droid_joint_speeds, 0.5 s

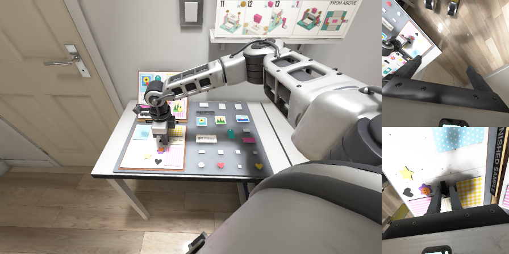R joints 86 38 -107 93 -94 71 3, 462 -175 837, -1 0 -100, 80 -60 0, 21. L joints 144 26 -112 89 -43 97 -124, 388 110 1228, 0 0 -100, 0 100 0, 110. Torso joints 413. Base. Head -35 46. Camera 106 -46 1287, 57 -40 -72, -57 -82 0

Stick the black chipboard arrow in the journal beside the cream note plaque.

[-0.01, 0.01, 0.00, 0.01, -0.01, -0.02, 0.00, 0.67, 0.00, 0.00, 0.00, 0.00, 0.00, 0.00, 0.00, 0.00, 0.000, 0.000, 0.000, 0.000, 0.00, 0.00]
